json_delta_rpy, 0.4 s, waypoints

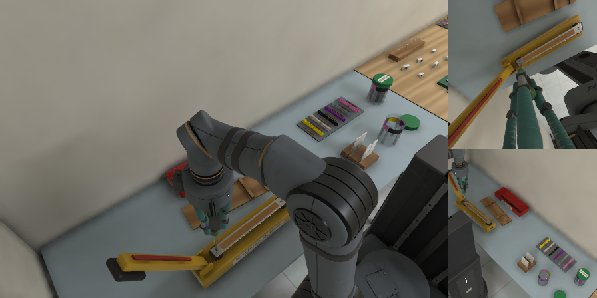R 262 -338 227, 0 0 -100, -97 -25 0, 31. Base. Camera 452 -4 924, -38 -54 -75, -80 60 -4

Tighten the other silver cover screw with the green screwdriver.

{"arm": {"position": {"x": -1.5, "y": 1.7, "z": -1.1}, "rotation": {"roll": 0.1, "pitch": -0.1, "yaw": -53.2}, "grip": 0.15}, "base": {"forward": -0.1, "left": 0.0, "turn_left": 0.0}}
